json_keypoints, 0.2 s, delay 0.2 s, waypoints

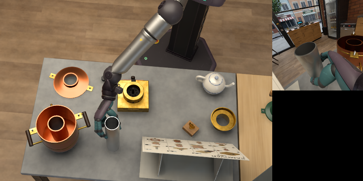R 852 -19 967, 39 66 -64, 87 -50 0, 53, tips 15 12 125, 23 80 125, 6 80 125, -10 43 56, -22 42 51. Base. Camera 1344 281 2571, -40 -16 -90, -44 90 3
{"arm": {"points": [805.4, -98.1, 1044.0, 820.3, -0.5, 966.7, 883.3, -37.1, 967.0], "thumb": [14.6, 12.2, 124.5], "index": [23.5, 80.0, 125.4], "middle": [6.3, 80.0, 125.3], "ring": [-10.0, 43.0, 55.6], "little": [-22.1, 42.2, 50.6]}, "base": [0.0, 0.0, 0.000]}

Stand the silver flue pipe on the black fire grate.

{"arm": {"points": [754.7, -113.8, 1116.2, 774.8, -20.0, 1038.3, 826.1, -49.6, 1038.3], "thumb": [18.3, 49.8, 114.6], "index": [21.6, 59.5, 121.6], "middle": [6.0, 59.3, 119.3], "ring": [-10.2, 43.2, 55.5], "little": [-21.4, 41.3, 51.0]}}
